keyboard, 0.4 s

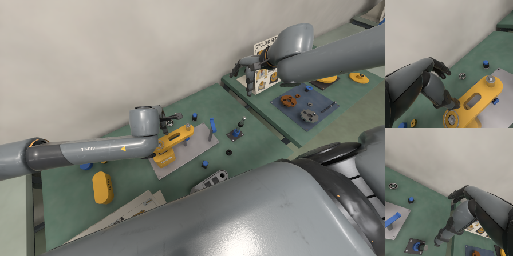R 195 373 442, 0 100 0, -34 0 94, 96, tips 17 -13 122, 29 106 123, 6 107 125, -13 40 67. L -122 485 320, 12 99 6, 35 1 -94, 69, tips 16 -4 124, 27 -89 125, 6 -90 125, -13 -40 66. Base. Camera 714, 0 85 53, 100 0 0

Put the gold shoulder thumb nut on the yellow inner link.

L> a81 w42 e16 j1 x1
